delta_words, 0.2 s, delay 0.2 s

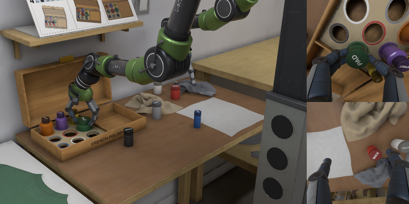R 132 582 1663, 0 100 0, -64 0 77, 126, tips 0 -75 146, 12 74 147, -12 74 147. L -255 638 1333, 2 100 5, -98 1 17, 44, tips 0 30 145, 12 -30 146, -12 -31 147. Base. Camera 1527, 0 39 92, 100 -1 0

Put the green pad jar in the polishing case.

R right 0 tipaway 0 L up 1 open 5t500503501i500497500m500497500
